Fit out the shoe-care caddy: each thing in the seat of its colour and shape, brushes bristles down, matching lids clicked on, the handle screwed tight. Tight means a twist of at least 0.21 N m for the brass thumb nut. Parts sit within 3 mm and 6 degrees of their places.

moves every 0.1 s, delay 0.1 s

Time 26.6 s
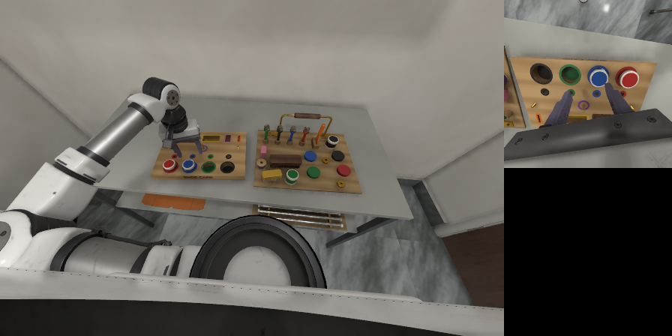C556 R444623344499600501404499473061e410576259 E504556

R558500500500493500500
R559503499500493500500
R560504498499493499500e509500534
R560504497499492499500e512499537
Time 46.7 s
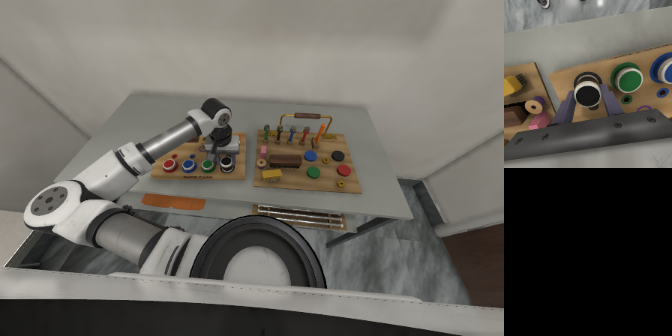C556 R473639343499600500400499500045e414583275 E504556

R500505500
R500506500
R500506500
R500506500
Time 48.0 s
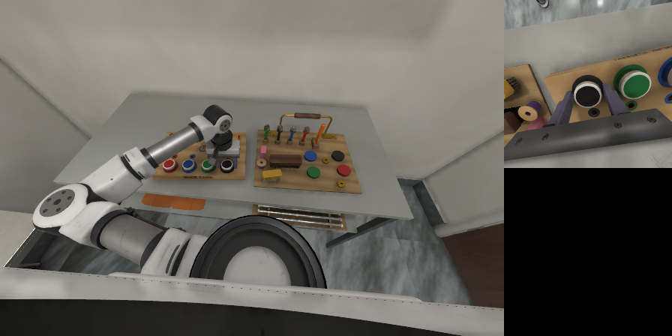C556 R473644343499600500400499500054e414586275 E504556

hold
R500490500
R500480500
R503468501
R506463501
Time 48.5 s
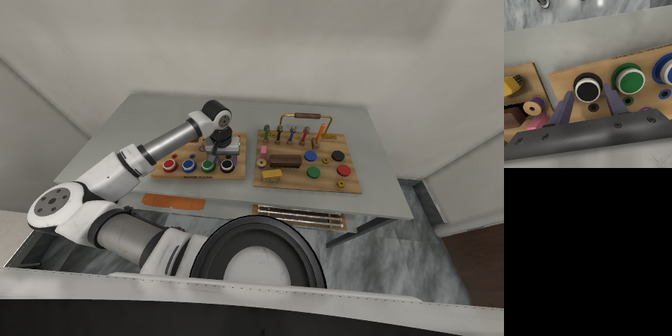C556 R473639343499600500400499500054e414584275 E504556

R513471502500504500500
R519485503500509500500
R522497504500514500500
R522502505500517500500
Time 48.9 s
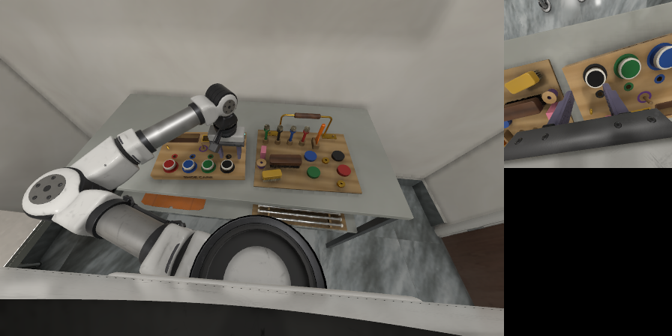C556 R479629345499600501400499508054e415578279 E504556

R522504504500519500500
R523505504500520500500
R522505504500520500500
R522505504500519500500
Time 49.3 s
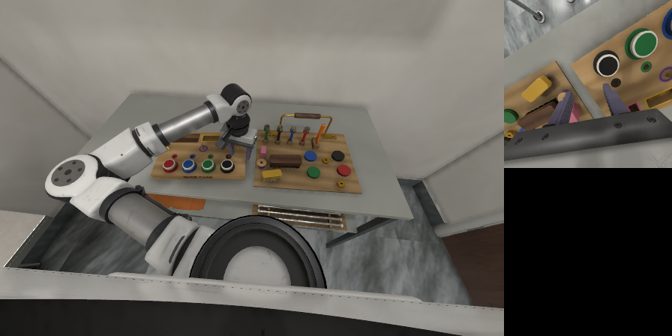C556 R488630346499600501406499534054e419578287 E504556

R522504504500519500500
R522505504500519500500
R522505504500519499500e510507517
R522507504500518499500e511507517
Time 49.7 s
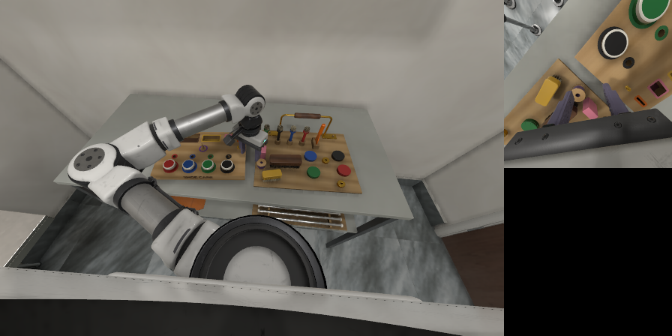C556 R497632348499600501419499558054e423579294 E504556

R524510504500513500500
R524513504500507500500
R518515503
R509514501
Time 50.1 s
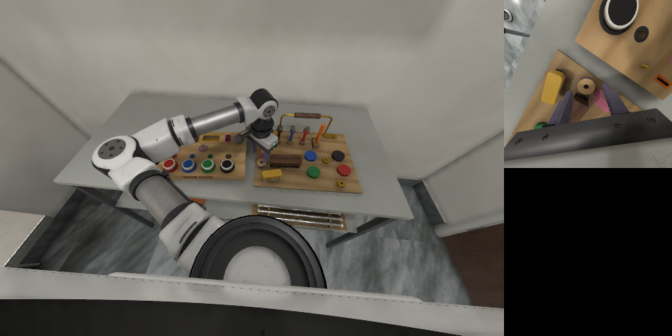C556 R506636350500600500429500570054e428581302 E504556

R502509500501500500500
R500504500
hold
hold
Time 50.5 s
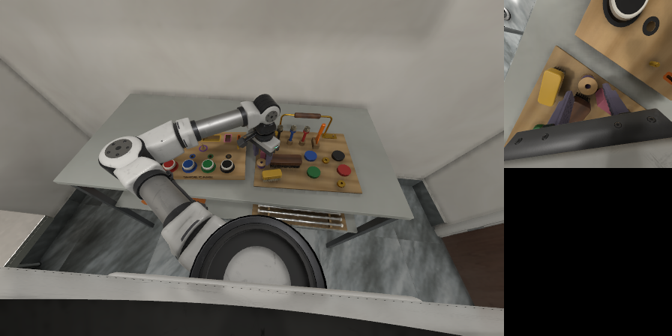C556 R508640350500600501429499571054e430583303 E504556

R500500500
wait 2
R500507500
R500515500499500500500
R500521500
R501522500
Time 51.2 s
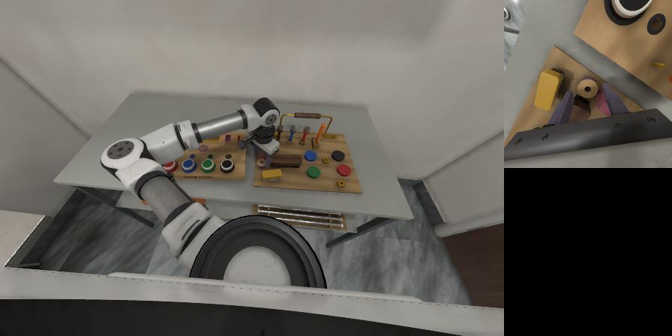C556 R508644350500600500429500571054e430584303 E504556

R500518500
R500513500e499510498
R500507500
hold
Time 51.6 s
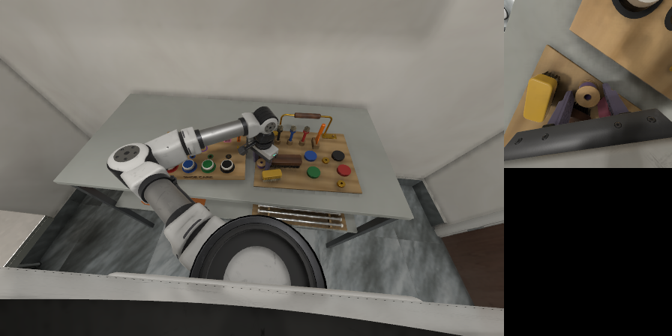C556 R508651350500600500429500571054e430588303 E504556

hold
hold
R500500500500500500481
hold
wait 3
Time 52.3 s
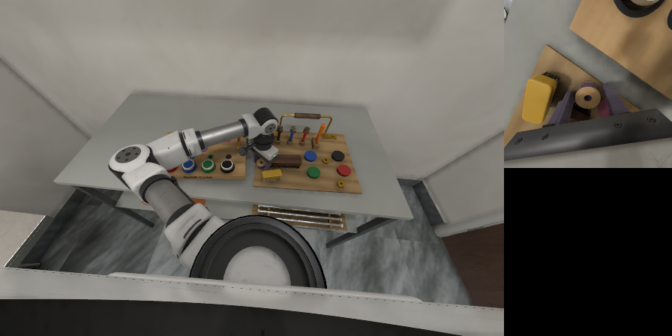C556 R508651350500600500429500570052e430589303 E504556

hold
hold
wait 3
R500490500
R499478500
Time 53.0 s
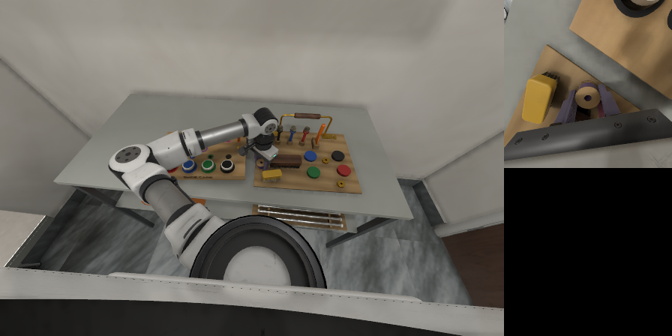C556 R508651350500600500429500570039e430589303 E504556

R499462500
R498451501
R493449503500499500500
R485454504500496500500
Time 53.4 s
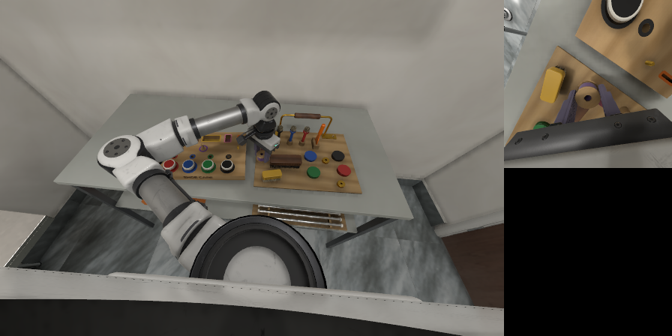C556 R507635350500600501429499570039e430582303 E504556

R475466507500490500500e492486488
R468478509500484500500
R465490510500481500500
R464497511500480500500
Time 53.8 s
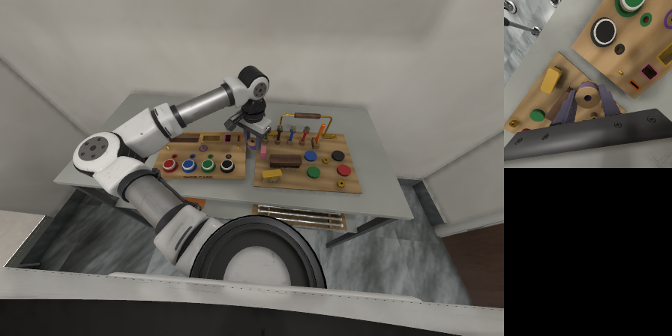C556 R497622353500600501419500558039e426575299 E504556

R463501511500480501500
R463502511500479501500
R463502510500479501500
R464502510500480500500
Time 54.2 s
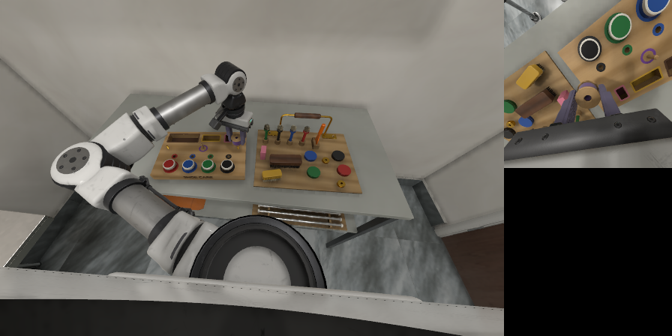C556 R482622357500600500405499533039e422575291 E504556

R463503511500480500500
R464503511500480500500
R464503511500480500500
R464504511500480500500
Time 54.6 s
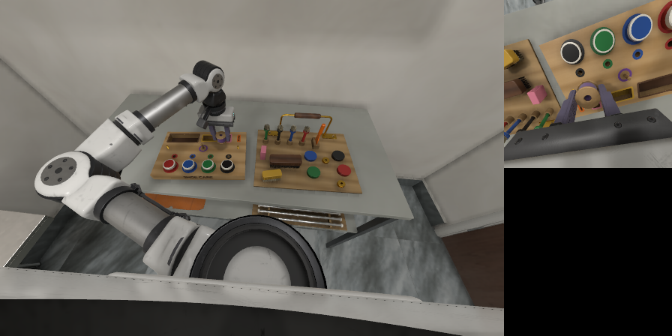C556 R467623361500600500400500505039e419575286 E504556

R463506511500480501500
R463508510500481501500
R464512510500486500500
R467517510500493500500
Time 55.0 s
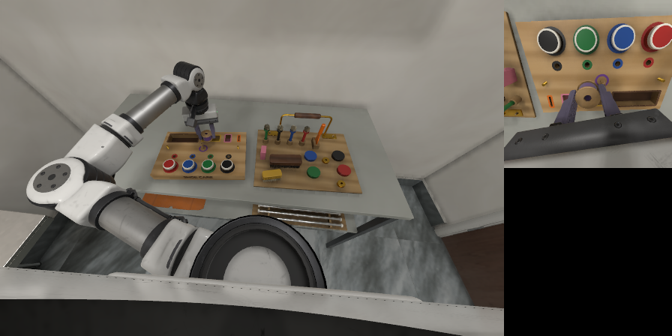C556 R452626365500600500403500478039e417575283 E504556

R478519507
R490517503
R498511501
hold
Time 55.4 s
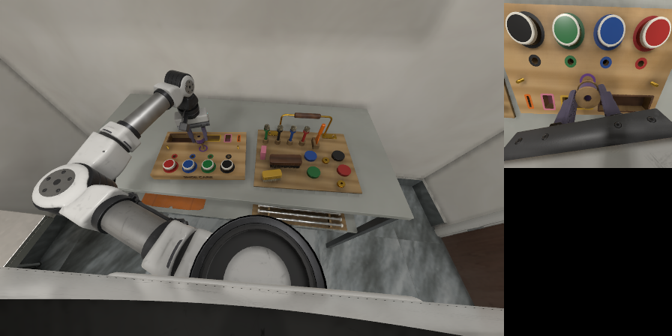C556 R444633368500600500403500474039e417579282 E504556

R501501500500499500500
hold
hold
hold
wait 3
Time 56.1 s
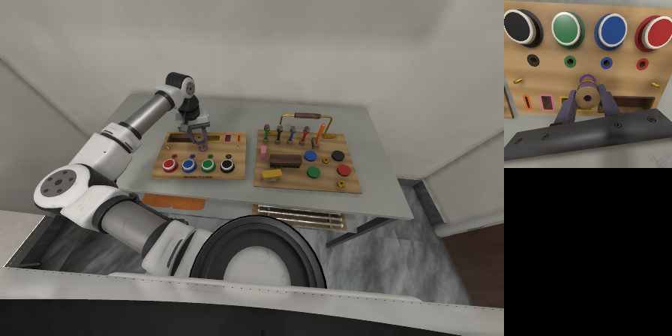C556 R444633368500600500404499473039e416579282 E504556

R500501500
R500503500
R500505500501500499500
R500506500
R500506500
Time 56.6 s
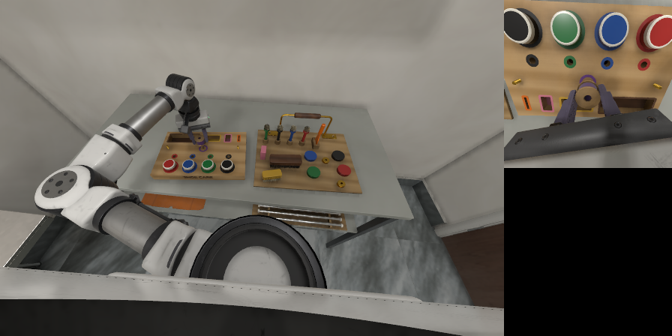C556 R444635368500600500404500473039e416580281 E504556

R500506500
R500506500
R500507500
R500506500
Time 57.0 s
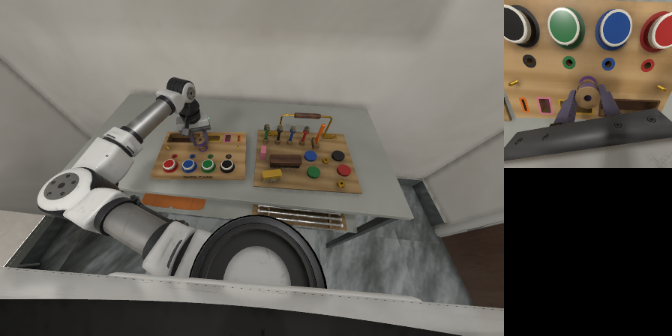C556 R444637368500600500404501473039e416581281 E504556

R500506500
R500506500e500507499
R500506499
R500506500
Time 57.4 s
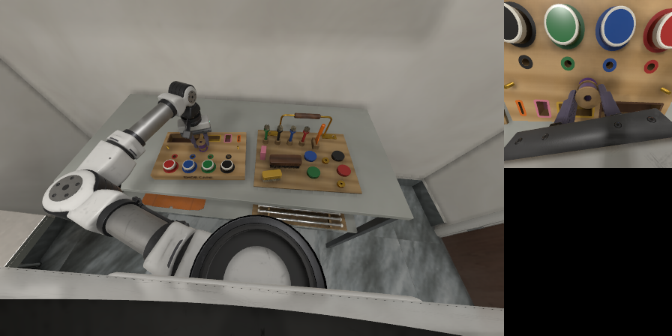C556 R444640368501600500404501473039e416583281 E504556

R500506500
R500506500
R500506500
R500506500
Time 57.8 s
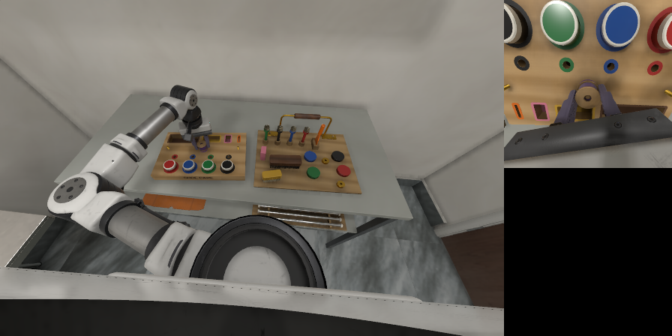C556 R444643367500600500404500473039e416585281 E504556

hold
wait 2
R500500500500500500510
R500500500500500500509
hold
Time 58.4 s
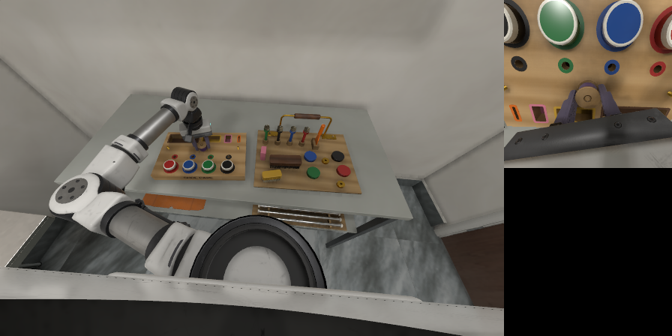C556 R444644368500600500404500473039e416586281 E504556

hold
hold
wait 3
R500490500
R500478500
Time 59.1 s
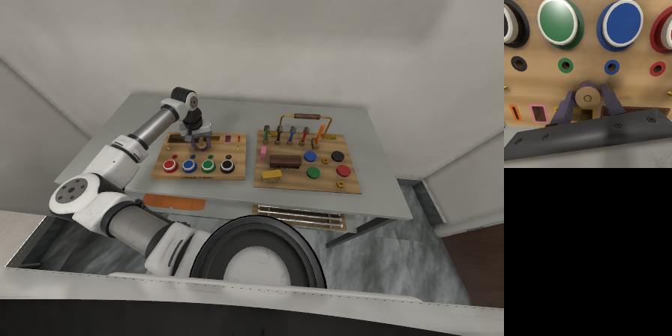C556 R444644368500600500404500473048e416586281 E504556

R503464500
R508458498500499501511
R520467496500494500500
R531482494499488500500
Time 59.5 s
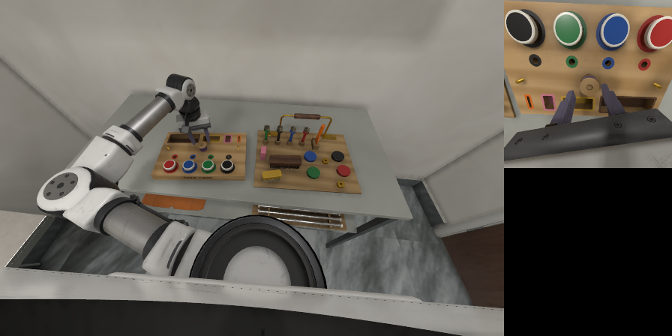C556 R445632367500600501404500473048e416580281 E504556

R539495493499483500500
R542500492500481500500
R543502491500480500500
R543502492500480500500
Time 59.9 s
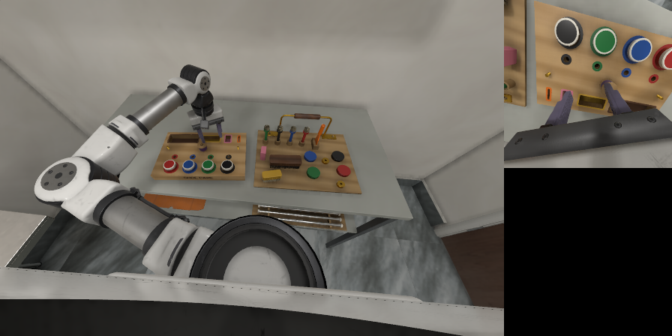C556 R460627365500600500411500453059e418577284 E504556

R543503492500480499500
R543503492500479499500e509502516
R542502492499479500500e510503518
R543502492499479500500
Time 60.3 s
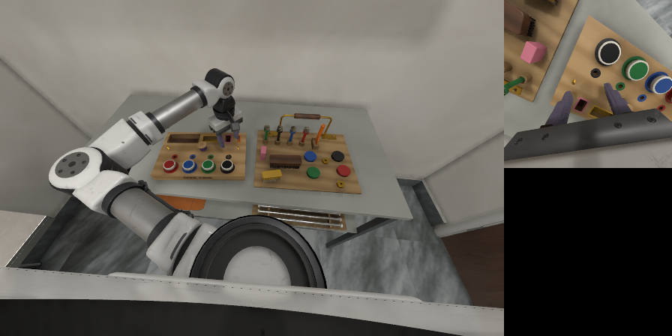C556 R477628362500600501428501430059e421576290 E504556

R543501492500480500500
R543503492500480500500
R543502492500480500500
R543502492500479500500
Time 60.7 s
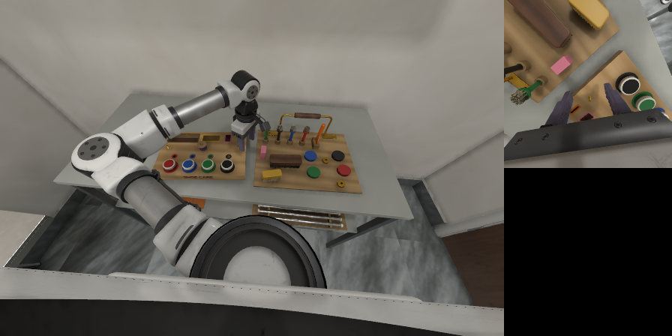C556 R495628359500600500451500413059e427575299 E504556

R543502492500479499500
R543502492500479499500
R542503492500480500500
R542504492500481500500
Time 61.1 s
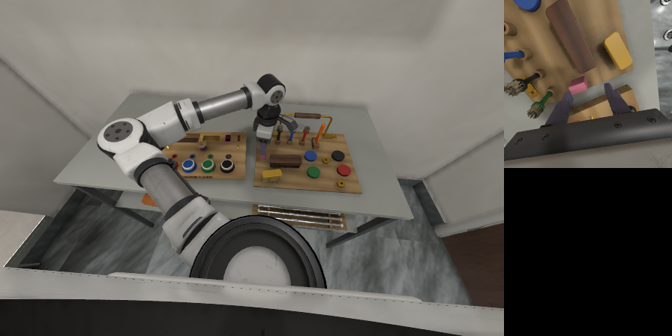C556 R513629355500600500478500402059e435574309 E504556

R541507493501486500500
R537510494501493500500e526505521
R525513495500498500500e517510514
R512514497
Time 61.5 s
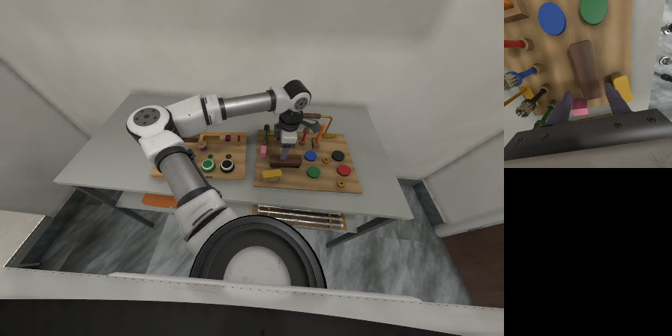C556 R529632353500600501497501400059e445574318 E504556

R503510500
hold
R500501500
hold
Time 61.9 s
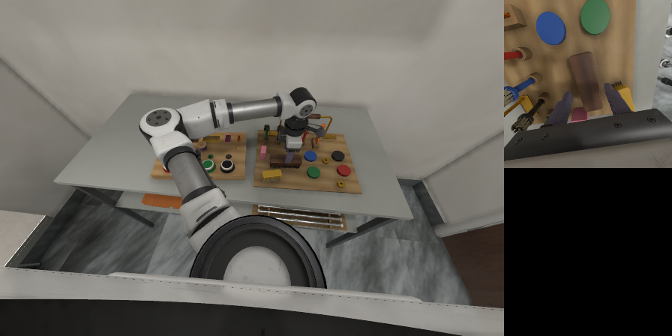C556 R533636352500600501498501400059e448577320 E504556

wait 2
R499506500
R499512500
R500517500
R500518500
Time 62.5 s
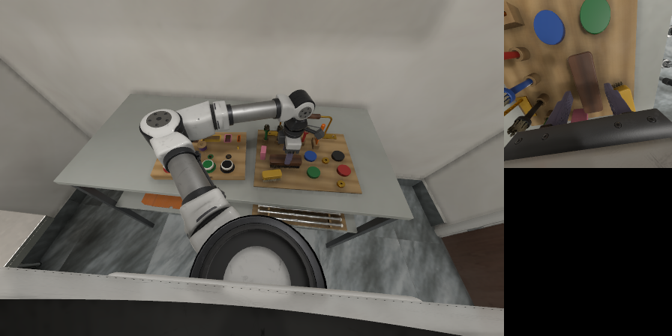C556 R532638352500600501498501400059e447578320 E504556

R500515500
R500511500
R500506500
hold
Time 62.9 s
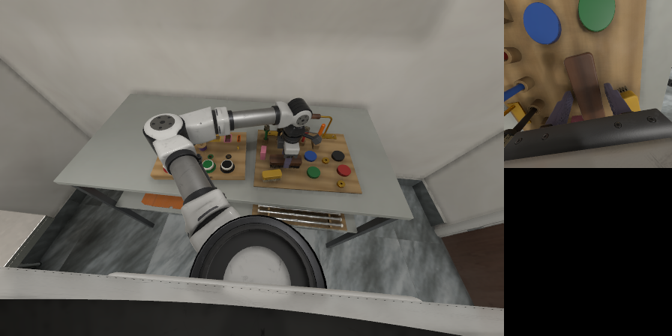C556 R532645352500600501498501400059e447581320 E504556

hold
hold
R500500500500500500479
hold
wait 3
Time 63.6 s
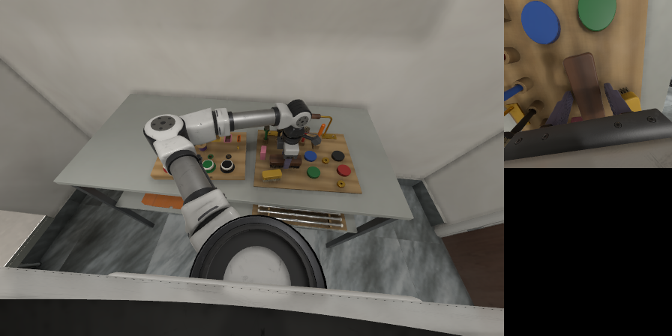C556 R532645352500600501498501400054e447581320 E504556

hold
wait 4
R500490500
R500478500
R498462501
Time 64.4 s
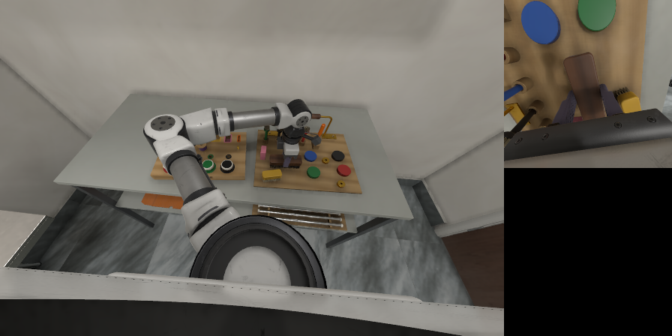C556 R532644352500600501498501400043e447581320 E504556

R495453502
R488455504
R481465506
R470481509500499500500
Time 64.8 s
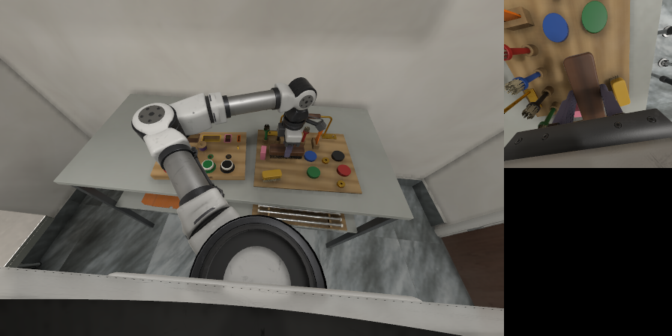C556 R530627353500600501498501400043e446572319 E504556

R459494511
R451501513
R447502515e473508474
R445501516
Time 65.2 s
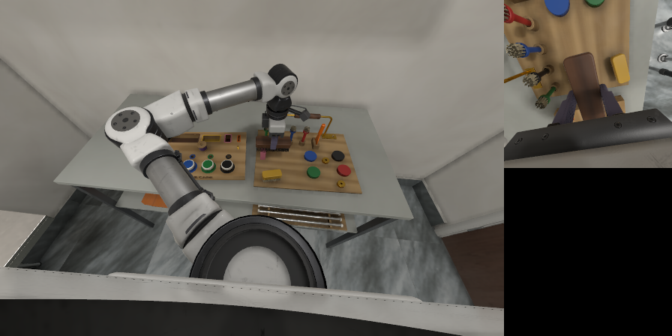C556 R515623357500600501499501400043e436570310 E504556

R444501516
R444501515
R444502515
R444502516500499500500
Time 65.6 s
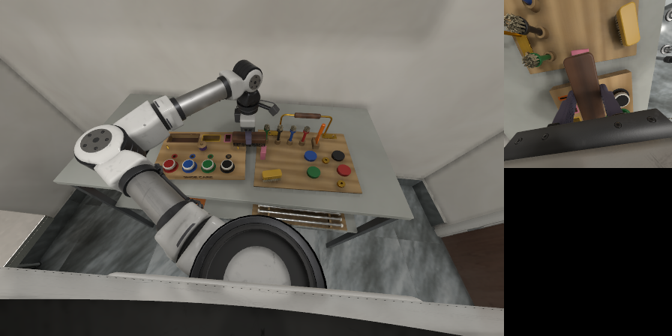C556 R492623363500600501499501400043e427573299 E504556

R444501516
R445501516
R445501516
R444502516
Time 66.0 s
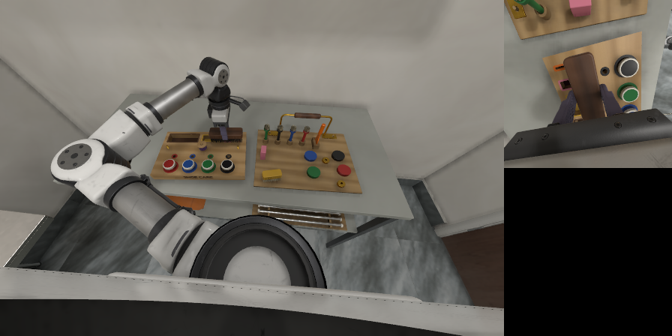C556 R469624369501600500499500400043e422574292 E504556

R444502516
R444501516500499501500
R445501516
R445502516
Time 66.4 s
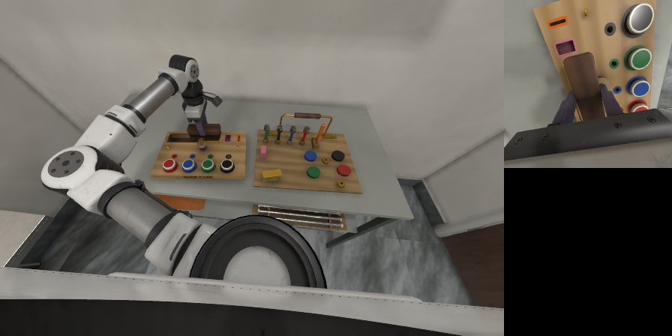C556 R446625375500600500500500400043e420574289 E504556

R446505515
R453513513
R463520511
R479522507
